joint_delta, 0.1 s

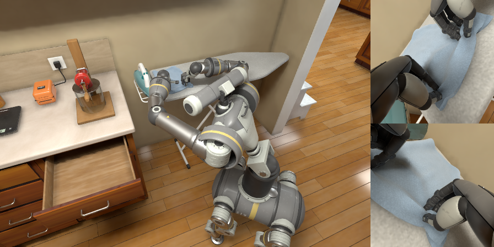R joints 93 81 -44 129 52 -92 77, 638 -372 896, 4 -2 -100, 82 -57 4, 3, tips 13 30 104, 20 45 105, 3 47 105, -11 41 102, -24 42 92. L joints 132 -10 -86 64 85 -55 7, 712 -275 896, 2 -4 -100, -38 93 -4, 0, tips 13 -28 103, 15 -41 103, 6 -37 55, -8 -34 50, -18 -33 45. Torso joints 77. Camera 137 764 1768, 28 -65 -71, -92 -40 0

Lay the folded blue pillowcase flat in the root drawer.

R499500499499500500500497t503525488i496486494m500491496r500498500l500500500 L500499500498500500499500t504472487i505524485m500500499r500499498l500500498
